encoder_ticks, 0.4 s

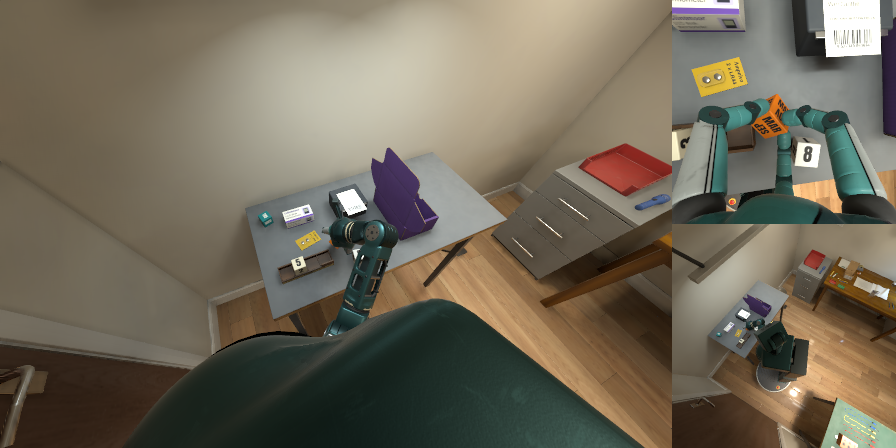R joints 67 15 111 56 -102 91, 369 -352 884, 41 -29 -87, -77 -61 -16, 26, tips 0 -29 152, 5 3 144, -26 15 152. Torso joints 632. Base. Head -44 54. Camera 83 -51 1518, 42 -41 -81, -69 -72 0
2811,2223,3306,2689,892,3085,26,0,-29,152,5,3,144,-26,15,152,632,0,0,2048,1549,2662

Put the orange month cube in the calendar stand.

2870,2106,3398,2769,836,2643,12,0,-12,145,5,3,144,-5,3,143,632,0,0,2048,1550,2662
